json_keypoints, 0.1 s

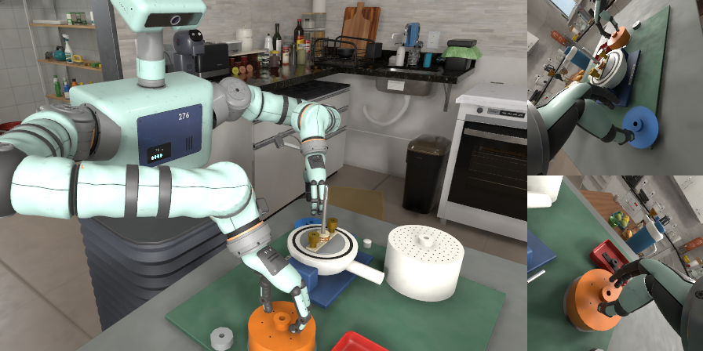R 583 -178 74, 0 0 -100, 100 1 0, 39, tips 13 13 105, 20 65 106, 5 64 105. L 419 149 75, 0 0 -100, -77 64 0, 52, tips 12 -7 105, 20 -72 106, 5 -71 105. Base. Camera 848 -534 491, -59 70 -40, 76 65 0
{"right": {"points": [583.4, -178.6, 193.6, 553.5, -178.4, 73.7, 612.7, -178.0, 73.5], "thumb": [12.7, 12.5, 104.8], "index": [20.3, 65.0, 105.8], "middle": [5.0, 63.7, 105.4]}, "left": {"points": [419.4, 149.0, 194.6, 391.5, 171.9, 74.6, 446.8, 126.0, 74.6], "thumb": [12.4, -7.1, 104.8], "index": [20.4, -71.7, 105.5], "middle": [5.4, -71.3, 105.2]}, "base": [0.0, 0.0, 0.000]}

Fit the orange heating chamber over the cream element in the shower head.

{"right": {"points": [582.3, -178.9, 187.0, 556.9, -178.7, 67.1, 607.3, -178.4, 67.0], "thumb": [12.7, 16.5, 104.8], "index": [20.3, 58.0, 105.8], "middle": [5.0, 58.7, 105.4]}, "left": {"points": [419.1, 149.0, 194.7, 391.2, 171.9, 74.8, 446.7, 125.8, 74.7], "thumb": [12.5, -7.4, 104.7], "index": [20.4, -71.9, 105.5]}, "base": [0.0, -0.1, 0.000]}
